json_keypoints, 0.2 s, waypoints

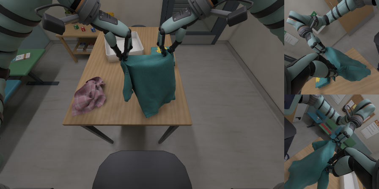R 444 -77 1110, 0 0 -100, 8 100 0, 0, tips 13 34 104, 18 45 105, 2 42 105. L 421 60 1113, 0 0 -100, -22 98 0, 0, tips 14 -36 106, 19 -47 107, 4 -40 104. Base. Head 0 48. Camera 156 0 1319, 54 0 -84, 0 -100 0
{"right": {"points": [443.7, -77.0, 1230.4, 443.0, -86.6, 1110.3, 444.6, -66.6, 1110.4], "thumb": [12.8, 34.0, 103.8], "index": [17.8, 45.4, 104.9], "middle": [2.2, 41.8, 105.1]}, "left": {"points": [420.7, 59.8, 1233.1, 418.8, 69.3, 1113.1, 423.1, 49.8, 1113.1], "thumb": [14.1, -35.7, 105.5], "index": [18.8, -46.6, 106.8], "middle": [3.7, -40.4, 103.9]}, "base": [0.0, 0.0, 0.000], "head": [0.001, 0.836]}

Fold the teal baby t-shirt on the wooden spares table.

{"right": {"points": [437.5, -78.7, 1261.1, 436.4, -88.2, 1141.1, 438.6, -68.3, 1141.2], "thumb": [17.3, 65.5, 84.9], "index": [16.0, 23.4, 92.7], "middle": [4.9, 29.4, 97.8]}, "left": {"points": [422.2, 59.7, 1262.6, 421.4, 70.4, 1142.7, 423.2, 50.5, 1142.6], "thumb": [17.5, -73.9, 82.8], "index": [14.4, -17.7, 91.2], "middle": [4.1, -30.8, 98.5]}}
